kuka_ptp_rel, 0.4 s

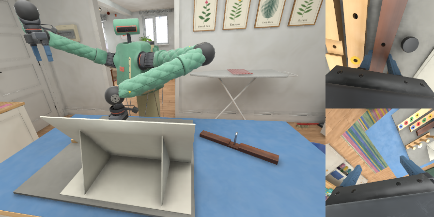R joints 117 25 -94 92 -65 97 -112, 739 3 395, 0 0 -100, 0 100 0, 110. L joints 111 66 -124 110 93 -73 -31, 696 430 27, 0 0 -100, 95 31 0, 40. Torso joints 593. Base. Camera 1135 937 449, -78 -46 -41, -49 87 -4

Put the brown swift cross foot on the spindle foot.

L: PTP_REL {A1 1.62, A2 1.07, A3 1.38, A4 0.38, A5 1.13, A6 -2.77, A7 0.29}
L: GRIP(29.5)
